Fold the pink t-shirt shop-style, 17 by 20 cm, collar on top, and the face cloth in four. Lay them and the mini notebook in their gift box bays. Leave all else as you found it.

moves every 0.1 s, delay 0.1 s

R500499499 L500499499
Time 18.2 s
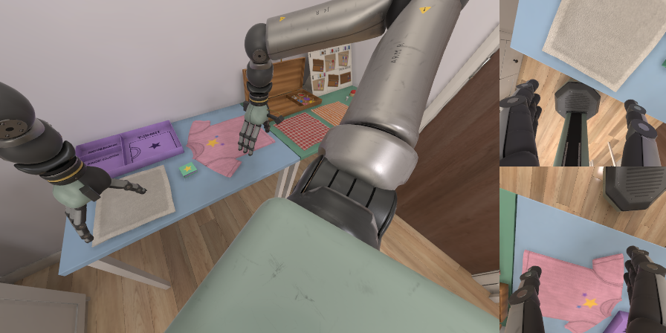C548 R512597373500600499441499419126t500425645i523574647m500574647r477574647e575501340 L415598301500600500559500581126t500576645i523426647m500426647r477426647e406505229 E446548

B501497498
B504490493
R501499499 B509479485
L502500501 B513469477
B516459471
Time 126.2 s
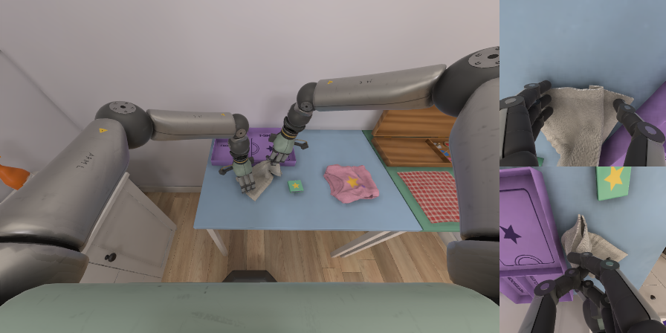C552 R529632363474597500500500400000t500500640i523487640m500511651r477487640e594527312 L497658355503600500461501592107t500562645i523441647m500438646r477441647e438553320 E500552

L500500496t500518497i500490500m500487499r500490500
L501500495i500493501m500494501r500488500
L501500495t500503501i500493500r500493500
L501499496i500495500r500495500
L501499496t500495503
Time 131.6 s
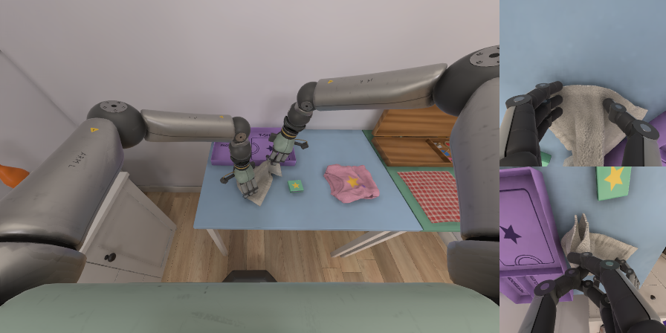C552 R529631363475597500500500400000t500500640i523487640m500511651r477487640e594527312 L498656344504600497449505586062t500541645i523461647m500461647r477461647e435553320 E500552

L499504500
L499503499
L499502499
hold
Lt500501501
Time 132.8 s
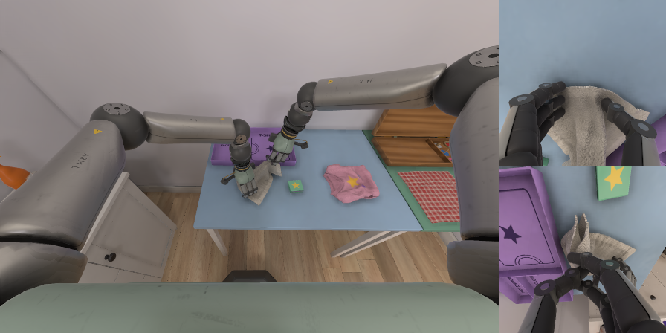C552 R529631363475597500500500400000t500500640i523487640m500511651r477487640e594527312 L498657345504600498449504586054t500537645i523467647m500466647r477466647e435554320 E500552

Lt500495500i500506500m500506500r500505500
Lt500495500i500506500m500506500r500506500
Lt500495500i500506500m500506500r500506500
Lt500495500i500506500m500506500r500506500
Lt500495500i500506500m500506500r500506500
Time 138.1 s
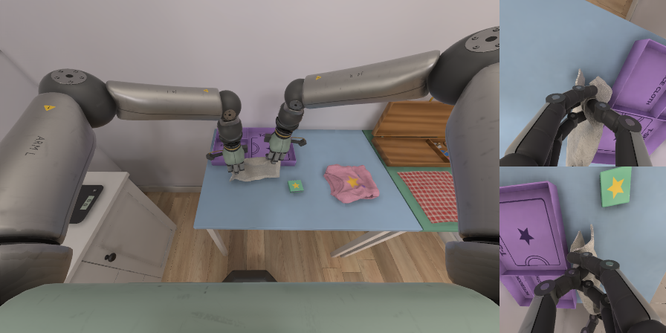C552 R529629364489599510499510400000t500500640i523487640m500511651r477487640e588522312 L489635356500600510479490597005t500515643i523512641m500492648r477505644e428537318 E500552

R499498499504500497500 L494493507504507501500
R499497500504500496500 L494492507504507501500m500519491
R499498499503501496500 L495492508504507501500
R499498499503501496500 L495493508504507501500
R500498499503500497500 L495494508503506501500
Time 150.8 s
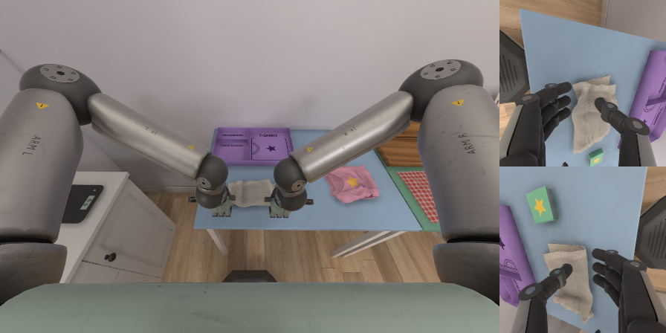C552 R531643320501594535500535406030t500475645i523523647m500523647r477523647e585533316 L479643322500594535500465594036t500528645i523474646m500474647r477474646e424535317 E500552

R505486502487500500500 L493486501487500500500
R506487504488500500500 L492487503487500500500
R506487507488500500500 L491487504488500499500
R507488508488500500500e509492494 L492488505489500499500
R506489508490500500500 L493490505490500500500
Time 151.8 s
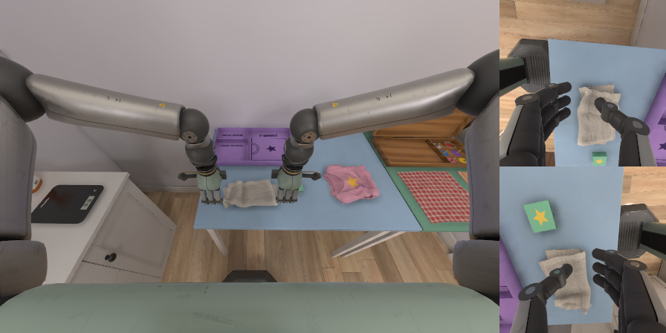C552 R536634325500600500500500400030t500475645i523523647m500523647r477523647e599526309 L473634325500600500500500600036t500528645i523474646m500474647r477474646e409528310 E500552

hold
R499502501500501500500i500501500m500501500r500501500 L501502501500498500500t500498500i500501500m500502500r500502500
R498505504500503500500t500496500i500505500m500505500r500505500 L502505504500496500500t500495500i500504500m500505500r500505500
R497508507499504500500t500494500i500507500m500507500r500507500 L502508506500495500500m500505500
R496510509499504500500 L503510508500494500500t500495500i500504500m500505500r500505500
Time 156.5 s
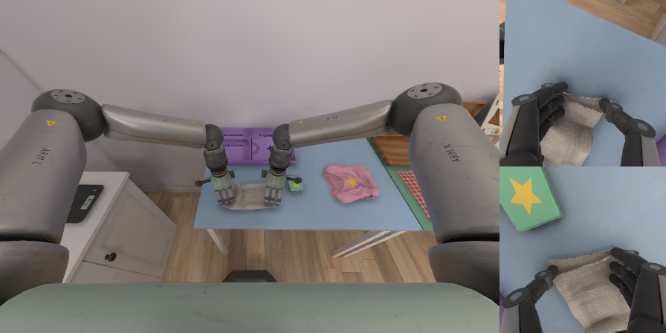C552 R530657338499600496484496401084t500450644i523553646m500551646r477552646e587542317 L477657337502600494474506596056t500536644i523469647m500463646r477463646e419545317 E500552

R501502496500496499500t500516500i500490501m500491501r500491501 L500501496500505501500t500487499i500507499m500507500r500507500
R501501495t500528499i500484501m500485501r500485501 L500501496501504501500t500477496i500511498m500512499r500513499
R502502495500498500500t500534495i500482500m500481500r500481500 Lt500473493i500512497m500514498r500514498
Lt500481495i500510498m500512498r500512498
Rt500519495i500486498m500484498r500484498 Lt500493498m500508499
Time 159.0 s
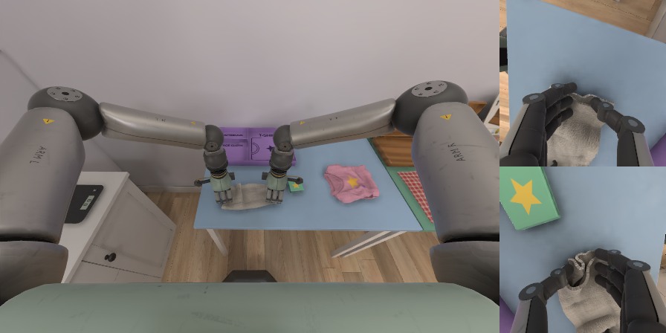C552 R530656336500600496489496401031t500477645i523526647m500526646r477525646e588541316 L477656335501600495480505598026t500521645i523482646m500477646r477478646e419543316 E500552

R500495500 L500494499t500506500i500493500m500498500r500497500e500495500
R500492499e498493500 L500493499t500509500i500490500m500494500r500493500e500494500
R500487499 L500488499t500511500i500489500m500491500r500491500e501492500
R500483499 L500483499
R501485498t500495500m500501500r500501500 L498485498500501500500
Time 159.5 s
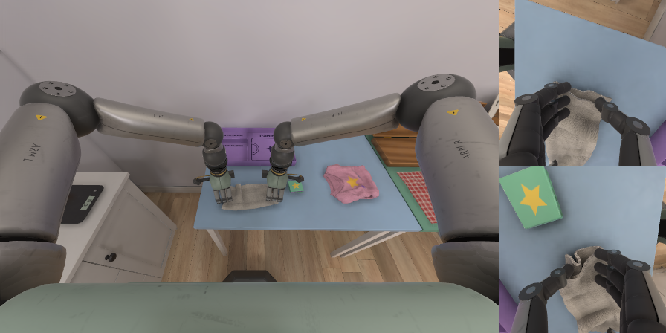C552 R530653336500600496489496401031t500477645i523526647m500525646r477525646e588539316 L477652335501600495480505598040t500529645i523472646m500471647r477472646e418541316 E500552

R503490497501499500500t500491500i500504500m500505500r500505500 L497490497r500498500
R505492496t500488500i500507500m500508500r500508500 L496491497501502500500
R506491495501498500500t500487500i500510500m500511500r500511500 L495490496502503500500
R508488495501498500500t500487500i500512500m500512500r500512500 L493489495502503500500
R509487494501498500500t500487500i500512500m500512500r500512500 L492488494501503500500
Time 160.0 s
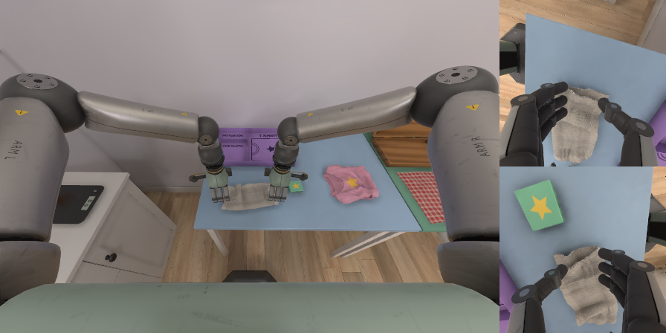C552 R533646335500600498491498400054t500464645i523535647m500535646r477535646e592534314 L474646334501600497484503599047t500533645i523469646m500469646r477469646e414537314 E500552

R509487494501498500500i500509500m500509500r500509500 L492486494501503500500
R508487494501498499500 L491486495501503501500
R507488494501498499500 L492488495502503501500
R507489494501498500500 L493489495502503500500
R507491495501498500500i500501500 L494491496501503500500
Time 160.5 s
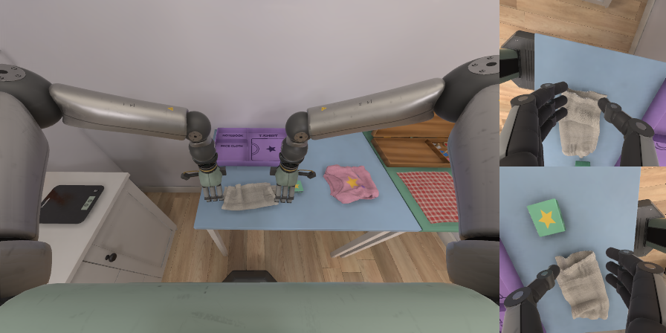C552 R537641332500600499494499400072t500455645i523544647m500544646r477544646e596530312 L470640332500600499489501599047t500533645i523469646m500468646r477469646e410533312 E500552

R505492496 L496493497
L498496498500501500500
hold
hold
R497501500500499500500t500501500i500499500m500499500r500499500 L502502500t500501500i500498500m500499500r500498500
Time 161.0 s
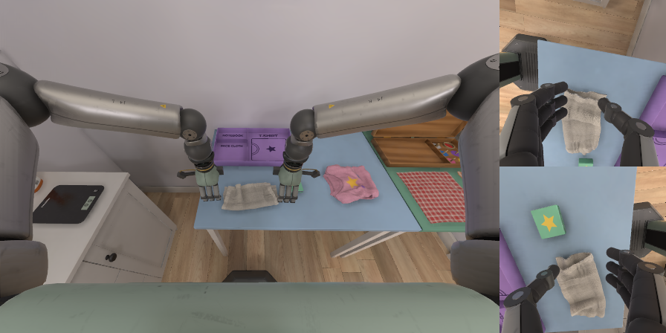C552 R539638331500600500496500400072t500454645i523544647m500544646r477544646e599528310 L469638331500600500492500600047t500533645i523469646m500468646r477469646e407531310 E500552

R495504502500498500500t500505500i500495500m500495500r500495500 L505504500500501500500t500505500i500495500m500495500r500495500
R492507503499498500500 L508507501499502500500i500495500r500495500
R490509504499498500500t500503500i500499500m500498500r500498500 L510509503499502500500t500505500r500496500
R487510505499497500500t500511499i500495500m500495500r500495500 L512511504499503500500
R486511506499496500500t500501500i500499500m500499500r500499500 L513512503499503500500
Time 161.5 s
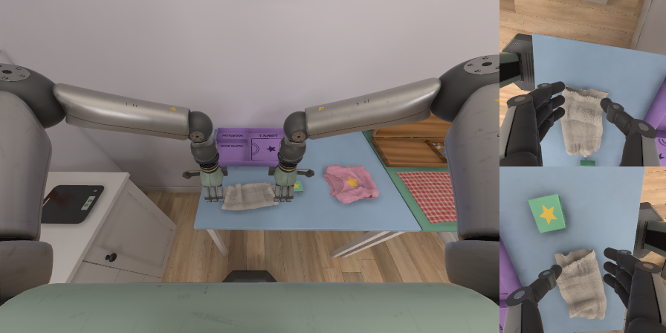C552 R534642334501600498500498400063t500459645i523540647m500540646r477540646e593531313 L473642333500600498495502600056t500538645i523464646m500464646r477464646e413534313 E500552

R485512506499496500500t500507500i500495500m500496500r500496500 L513512503499503500500e517505507
R486511506499496500500t500497500i500501500m500501500r500501500 L513511504499503500500
R487510505499497500500i500501500 L512510503500503500500
R489509505500497501500i500501500m500501500 L511509503500502500500
R491507503500498500500e487504504 L508508502499502500500
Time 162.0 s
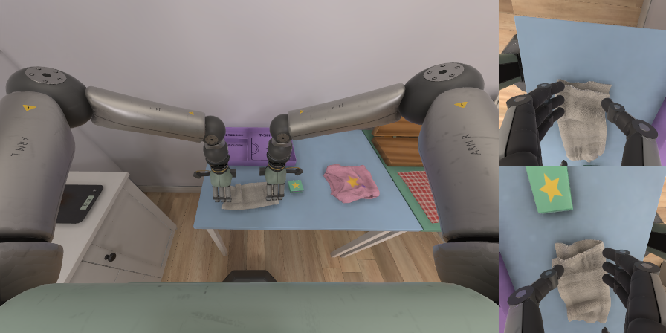C552 R527648337500600496507496400061t500461645i523539647m500539646r477539646e585535316 L480648335500600497500503600057t500538645i523464646m500464646r477464646e421536316 E500552

R494505502500498500500e489502503 L506506501
R496504501 L503504500
R499504499 L501503499
R500504499 L500504499
R500505499 L500505499
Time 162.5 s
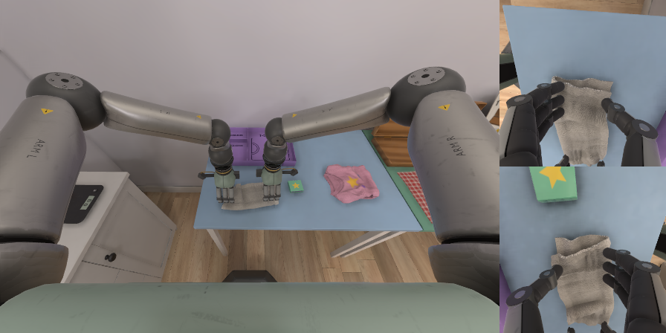C552 R525651338501600496509496400061t500460644i523539647m500539646r477539646e582537317 L482651335500600496501504600057t500538645i523464646m500464646r477464646e423538317 E500552

R500506499 L500506499
R500507499 L500507500
R500507499 L500507499
R501507499 L500507499
R501506499 L500507499
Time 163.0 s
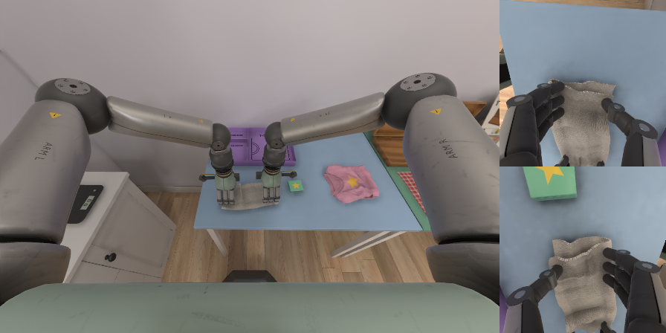C552 R525654338500600496509496400061t500460644i523539647m500539646r477539646e581539318 L482654335500600496501504600057t500538645i523464646m500464646r477464646e424541317 E500552

R500506499 L500506499
R500505499 L500504499
R500503499 L500503499
R500502499t500499501
L500502499m500499500r500499500
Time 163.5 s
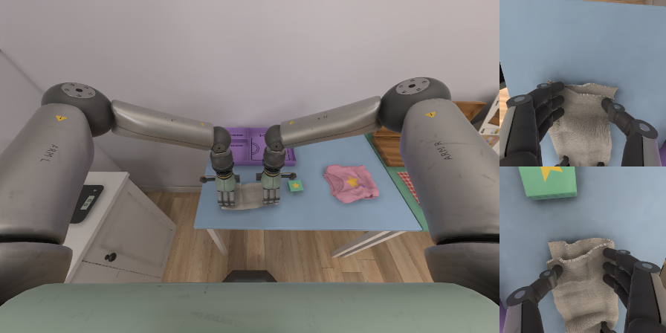C552 R525657338500600497509497400061t500460645i523539647m500539646r477539646e581541318 L481657336500600496501504600057t500538644i523464646m500463646r477463646e424543318 E500552

R500502499
Rr500500501
R500502499499501500500t500497501i500502500m500502501r500501501 Lt500502501i500498500m500498500r500498500
R501502499499503500500t500493501i500506500m500506501r500505501 L499502499500498500500t500504501i500497500m500496500r500496500
R502502498500504500500t500488500i500511500m500511500r500510500 L498502498500496500500t500505501
R503502498500505500500t500483499i500515499m500515499r500515499 L498502498499494500500m500496501r500496501
R504502498499506500500t500482499i500514499m500515499r500515499 L497502499499494500500t500505501
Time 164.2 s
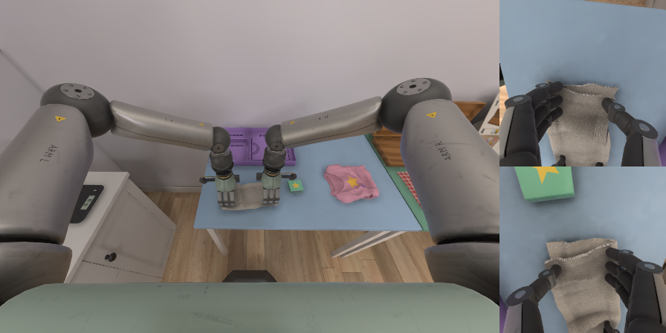C552 R525656338500600497504497400076t500454645i523547647m500547647r477547647e582541318 L481657336501600497496503600061t500540645i523462646m500461646r477460646e424543318 E500552

R504502498499506500500t500484499i500511499m500512499r500512499 L496502499499494500500
R504502499499506500500t500487499i500502500m500506499r500508499 L496502498499494500500
R504501499499506499500i500497501m500497500r500499500 L496502498499494501500t500504500
R505501499499506499500t500501500i500498501m500499501r500499501 L496502498499494501500r500501500
R505501499499506500500t500511501i500496501m500496501r500496501 L496502498499493500500
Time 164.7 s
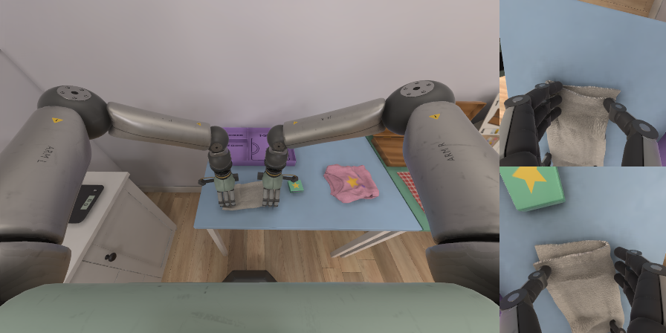C552 R526657338500600497494496400097t500441644i523554647m500555646r477556646e584542318 L480657336501600496486504599064t500542645i523461646m500460647r477459647e422544317 E500552

R506501499499506500500t500519501i500494501m500495501r500494501 L495502498500493500500
R505501498499506499500t500526500i500490501m500490501r500489501 L495501499500494501500t500502500r500502499
R505501497499507499500t500530497i500487500m500487501r500486501 L495501499499494501500m500499499
R505502497499507499500t500522497i500491500m500491500r500490500 L496502498499493500500
R505502498499506500500t500511498i500496499r500495499 L497501498500494500500t500498500i500501501m500501500
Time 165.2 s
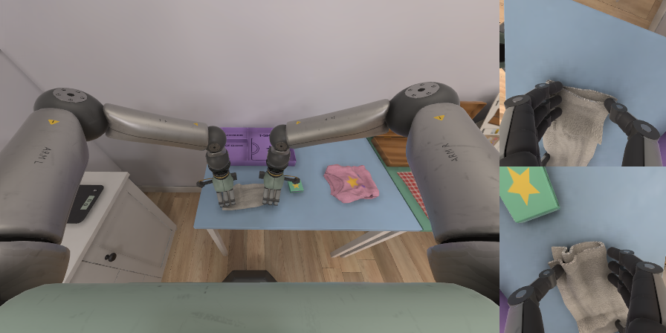C552 R528656338499600497485497401062t500466644i523543647m500545648r477545648e586542317 L479657336501600496476504597065t500543645i523461646m500460647r477460646e420544317 E500552

Rt500509498i500490498m500490498r500490498 L498500499500496500500t500493499i500503500m500503500r500502500
R502500498t500504500i500491499 L499500499t500491499i500504500m500504500r500503500
Rt500501500m500493499 Lm500504500r500504500
Rt500500501i500496500m500496500r500495500 Li500503500m500504500r500504500
Rt500499501 Lt500498500i500503500m500504500r500504500
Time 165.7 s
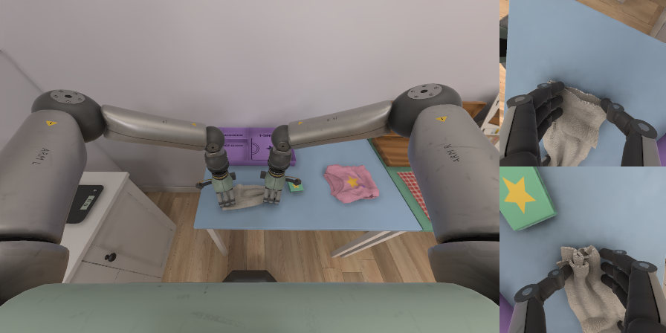C552 R529657337499600496481496402042t500475643i523533646m500535646r477535646e587543317 L478657335502600496472504596055t500535644i523465646m500463646r477462646e419545316 E500552

Rt500498501
Rt500498501
L500499499i500502500
R500499499t500498501 L500498499t500501500
hold
Rt500498501 L500498500
R500498500t500498501 L500497500t500504500i500495500m500497500r500498500
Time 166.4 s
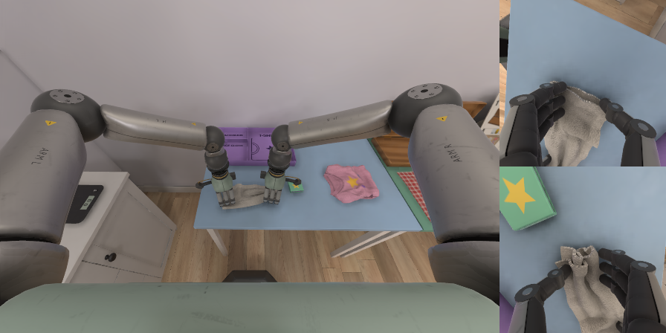C552 R529656337499600496481496402042t500474644i523532646m500533646r477533646e587543317 L478656335502600496472504596052t500535644i523467646m500465646r477465646e419545316 E500552

L500497499t500506500i500493500m500494500r500496500
R500497499 L500496498m500495500
R500494499 L500494499
R500490499 L500491499
R500485499 L500487499
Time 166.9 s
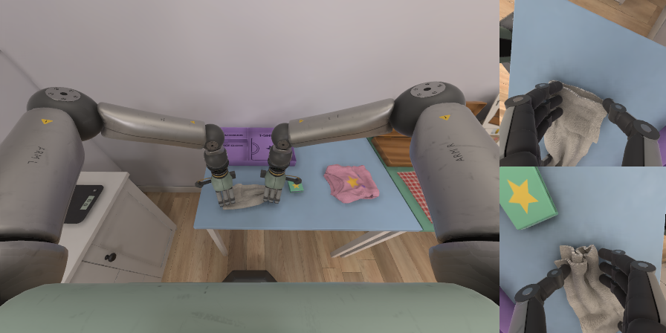C552 R529655337499600496481496402044t500472644i523532646m500533646r477533646e587542316 L478654335502600496472504596062t500540644i523461646m500461646r477461646e418544316 E500552

R501482499e499487499 L499483499
R502485498500499500500 L498486498500501500500
R504490498500498500500t500493500i500502500r500501500 L497490497501502501500
R507491497501496500500t500489500i500505500m500504500r500504500 L494491496501503501500
R510488497502495500500t500487500i500509500m500507500r500508500 L492487497501503500500
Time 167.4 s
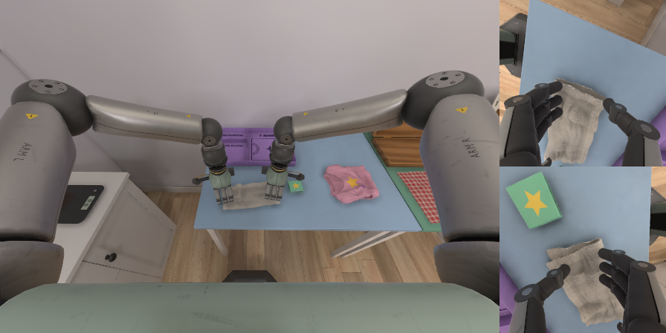C552 R531648337499600497484497401048t500468645i523533646m500534646r477533646e590536315 L477648335501600497474503597062t500541644i523461646m500461646r477461646e416539315 E500552

R511487496502495499500t500486500i500511500m500510500r500510500 L491486496501504500500
R510487496501495499500t500487500i500512500m500512500r500512500 L490486495502504501500
R510487497501495500500t500487500i500512500m500512500r500512500 L490486495502504501500e493488495
R510488497501495500500t500490500 L491487496501504500500e491487494
R509490497501496500500 L493490496501503500500e492492495
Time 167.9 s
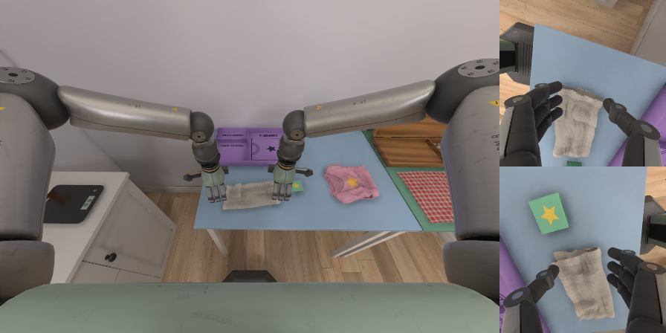C552 R536640335500600499493499400081t500451645i523549646m500549646r477549646e596531312 L472640333500600500481500598062t500541644i523461646m500461646r477461646e410532312 E500552

R506492497501497500500 L495492497
L497495498500501500500
L499498499
hold
hold
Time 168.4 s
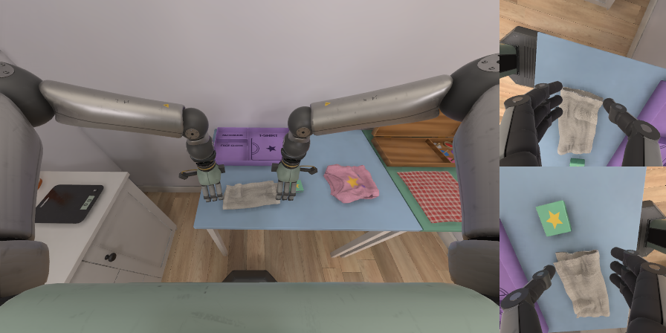C552 R538639335500600500496500400085t500448645i523551646m500550646r477550646e597529311 L470638332501600500483500599062t500541644i523461646m500461646r477461646e409531311 E500552

R503499498500497500500t500505500i500497500m500498500r500498500 L502500499500503501500t500498500i500502500m500502500r500502500
R507498496500493500500t500508500i500494500m500494500r500494500 L504500499500506501500t500497500i500501500m500501500r500501500
R511497495500490500500t500511500i500490500m500491500r500491500 L507499499500510500500t500493500i500503500m500503500r500503500
R513496494500488500500t500510500i500489500m500489500r500489500 L509499499500512500500t500499500i500501500m500501500r500501500
R515496493500486500500i500494500m500495500r500495500 L510499500500514500500
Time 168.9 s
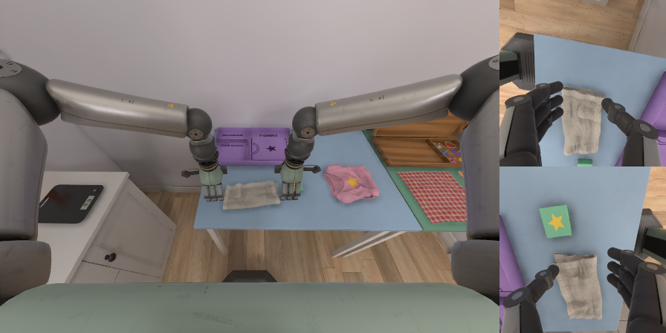C552 R541638334500600500507500400072t500455645i523544646m500544646r477544646e600528310 L472638332500600500494500600058t500537644i523462646m500462646r477463646e411531312 E500552

R517496493501485500500t500505500i500495500m500495500r500495500 L510500500500515500500
R517496492500485500500t500504500i500496500m500496500r500495500e513492491 L511500500500516500500
R517496493500485500500t500505499r500496500 L511500500500516500500t500501501
R517496493500484499500t500501500i500499500m500499500r500499500 L511500500501516500500
R517496492500484499500t500502500i500499500m500499500r500499500 L510501500501516500500
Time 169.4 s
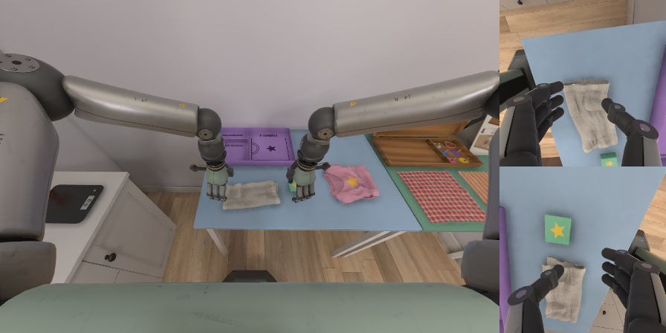C552 R551636330500600500538500407057t500463644i523537646m500537646r477537646e608524304 L478639333500600500526500597059t500539645i523463646m500462646r477463646e417530314 E500552

R516497492500485500500t500500501m500499500e517503490 L510500500500516500500
R516497492500485500500e520507489 L511500500500516500500
R517498492500484500500e517506489 L512501500500516500500
R517499492500484500500e515503489 L511501500500516500500
R516499492500484500500e515506489 L511500500500516500500
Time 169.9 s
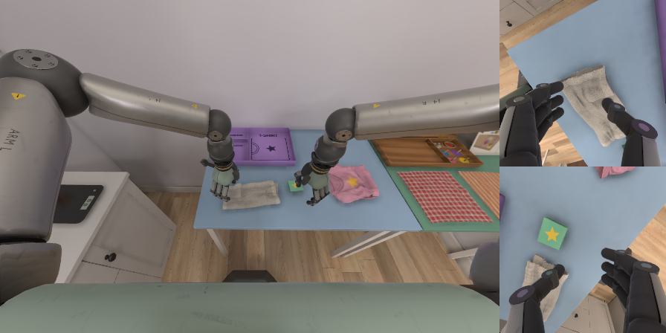C552 R560635326500600500563500422057t500462645i523536646m500537646r477537646e618526297 L484639334499600500553500585059t500539645i523463646m500462646r477463646e424529316 E500552

R516498491500484499500e518508488 L511500500500516500500
R517499491500485499500e516507488 L511502500500516500500
R516499492500485500500 L511503501500516500500
R516499492500484500500 L511504500500516500500
R516499492500484500500 L511504500500516500500
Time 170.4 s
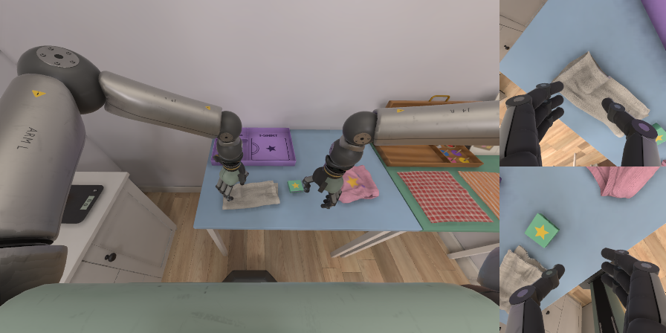C552 R569635322500600500583500444057t500463645i523536646m500537646r477537646e626529290 L491641334499600500576501565059t500539645i523463646m500462646r477463646e431529317 E500552

R516499491501484499500 L511505500499516501500e518500503
R515499491501484499500 L511505501500516501500e519498502
R515500491500485500500e514507485 L511506501500516500500
R515500491500485500500e513511485 L511506500500515500500
R516499491500484499500e511509486 L512507500500515500500
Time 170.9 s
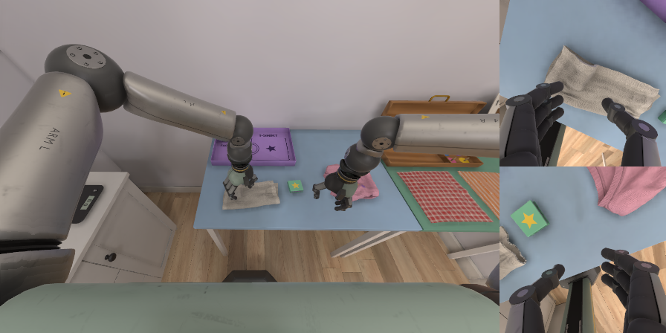C552 R578635318500600500596500471057t500463645i523536646m500537646r477537646e634531281 L497644335498600500592502539059t500539645i523463646m500462646r477463646e440529318 E500552

R515499492500484500500 L511507500500515500500
R514498493500486500500 L510507501500515501500
R513499492500487500500 L509506501500513501500
R510499493500490499500 L507505500500510500500
R507499495500493499500 L505504499500508500500
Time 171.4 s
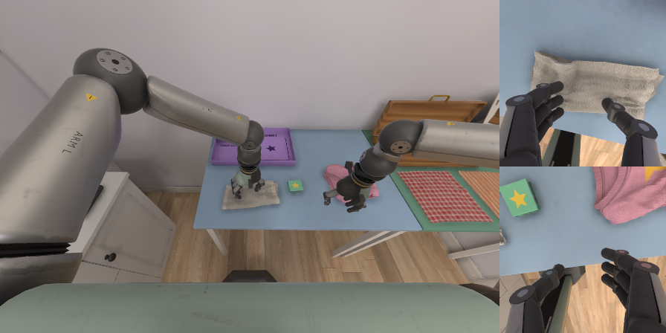C552 R585635314500600500600500496057t500463645i523536646m500537646r477537646e639534273 L503648336497600500599503515059t500539645i523463646m500462646r477463646e448530319 E500552

R502499497500496500500 L502504499
L500504499
R499499499 L499504500
L499505500
L499507499
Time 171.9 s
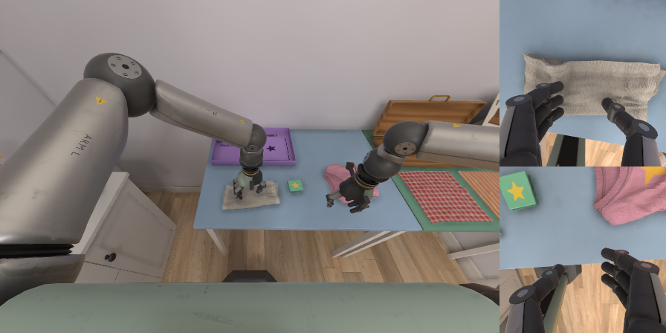C552 R586635314500600500600500499057t500463645i523536646m500537646r477537646e640534272 L504651336497600500599503511059t500539645i523463646m500462646r477463646e450532319 E500552

L499508499
L499509499
L499508499
L499507499
L499507499
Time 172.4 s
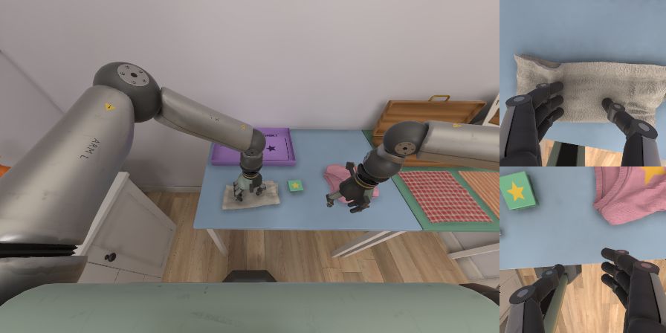C552 R586635314500600500600500499057t500463645i523536646m500537646r477537646e639534272 L504655336497600500599503512059t500539645i523463646m500462646r477463646e450535320 E500552

L499506499
L500504499
hold
L499503499500501500500
Lm500501500
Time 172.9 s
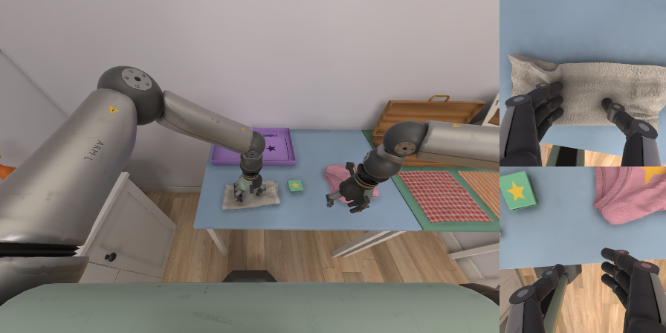C552 R586635314500600500600500499057t500463645i523536646m500537646r477537646e640534273 L504657336497600500599503511058t500538645i523462646m500462646r477462646e451537320 E500552

hold
Lt500498500i500502500m500502500r500502500
Lt500495500i500505500m500505500r500505500
hold
Li500505500m500505500r500505500
Lt500495500i500505500m500505500r500505500
Lt500495500i500505500m500505500r500505500
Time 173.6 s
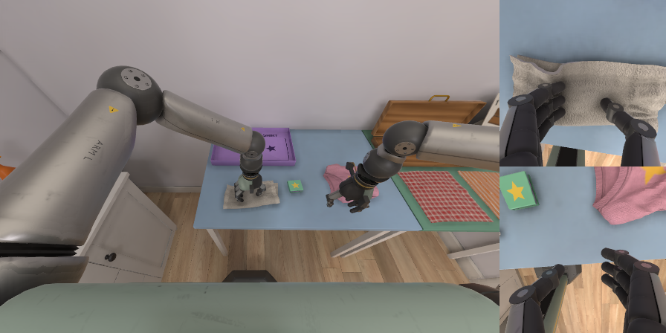C552 R586635314500600500600500499057t500463645i523536646m500537646r477537646e639534272 L504657336497600500599503511052t500536645i523466646m500466646r477466646e451536320 E500552

Li500505500
Lt500495500i500505500m500505500r500505500
Lt500495500i500505500
Li500505500m500505500r500505500
Lt500495500i500505500m500505500r500505500
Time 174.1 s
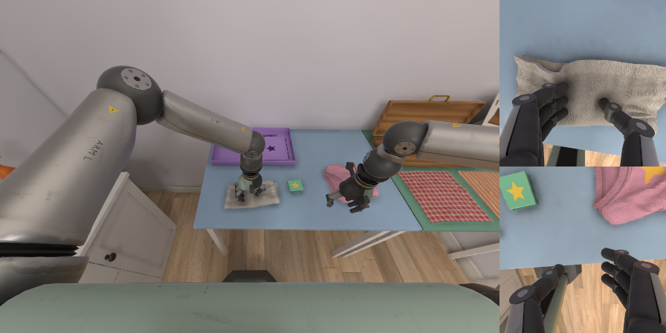C552 R586635314500600500600500499057t500463645i523536646m500537646r477537646e639534273 L504657336497600500599503511045t500533645i523471646m500471646r477471646e451536320 E500552

Lt500495500i500505500
Lt500495500i500505500m500504500r500504500
Lt500495500i500505500m500504500r500504500
Lt500495500i500505500m500504500r500504500
Lt500495500i500505500m500504500r500504500
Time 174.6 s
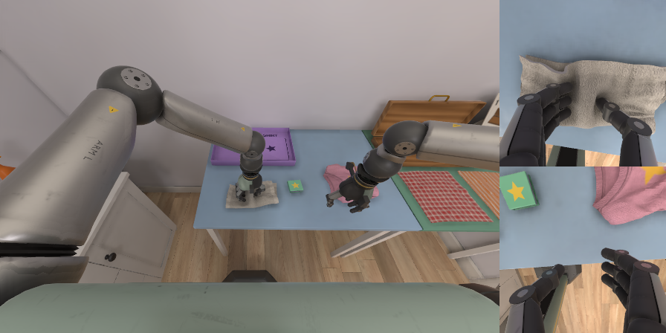C552 R586635314500600500600500499057t500463645i523536646m500537646r477537646e639534273 L504657336497600500599503511035t500530645i523477647m500476646r477476646e451536320 E500552

Lt500495500i500505500m500504500r500504500
Lt500495500i500505500m500504500r500504500
Lt500495500i500505500m500504500r500504500
Lt500495500i500505500m500504500r500504500
Lt500495500i500505500m500504500r500504500
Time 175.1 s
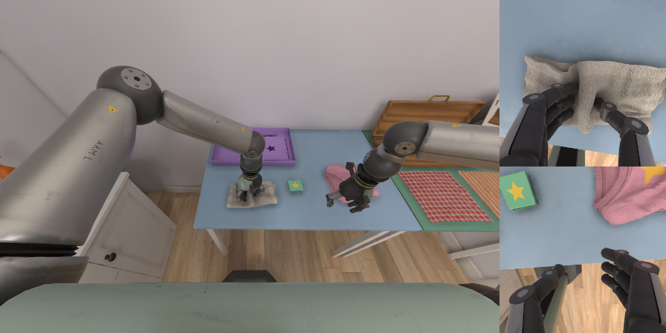C552 R586635314500600500600500499057t500463645i523536646m500537646r477537646e639534273 L504657336497600500599503511026t500525645i523483647m500481646r477481646e451536320 E500552

Lt500495500i500505500m500504500r500504500
Lt500495500i500505500m500504500r500504500
Lt500495500i500505500m500504500r500504500
Lt500495500i500506500m500504500r500504500
L498503498t500497500i500506500m500504500r500504500
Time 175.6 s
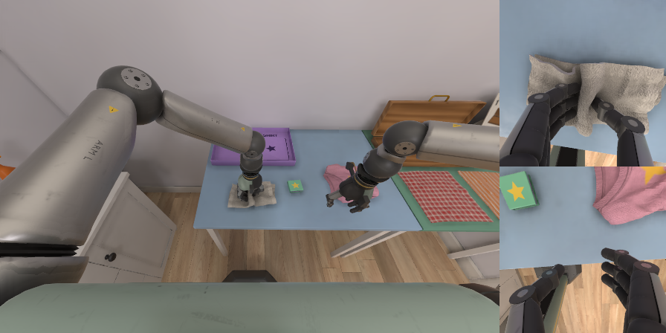C552 R586635314500600500600500499057t500463645i523536646m500537646r477537646e639534273 L504657337497600500599503511017t500521645i523488647m500486646r477485646e451536320 E500552

Lt500500499i500506500m500505500r500505500
Li500506499r500505500
Li500507499m500505500r500505500
Li500507499m500505500r500505500
Lt500500501m500505500r500506500
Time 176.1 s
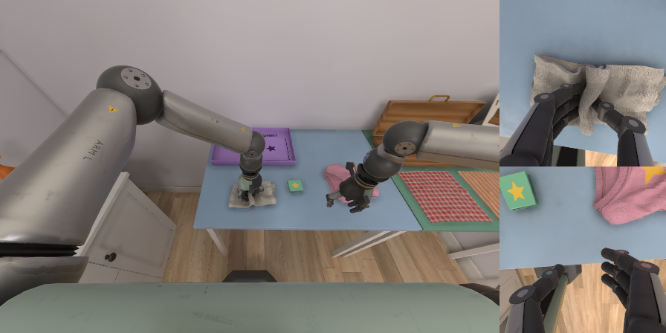C552 R586635314500600500600500499057t500463645i523536646m500537646r477537646e640534273 L504657336497600500599503511015t500522645i523494647m500489647r477489647e451536320 E500552

Lm500506500r500506500
Lm500506499r500506499
Lm500507499r500507499
Lt500498499i500501499m500502499r500504499
Lt500488496i500506497m500507497r500506497
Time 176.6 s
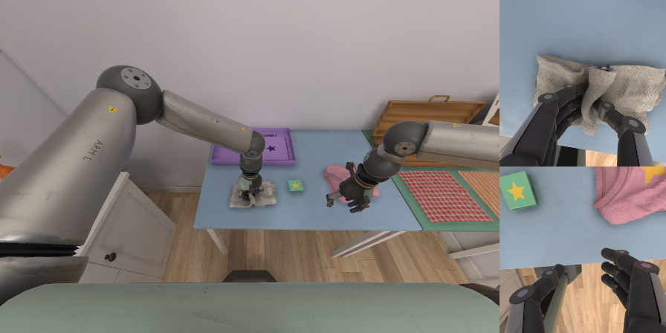C552 R586635314500600500600500499057t500463645i523536646m500537646r477537646e640534273 L504657336497600500599503511012t500523646i523497647m500494648r477495647e451536320 E500552

Lt500478492i500511495m500512495r500510495
Lt500472487i500515493m500516492r500513493
hold
hold
hold
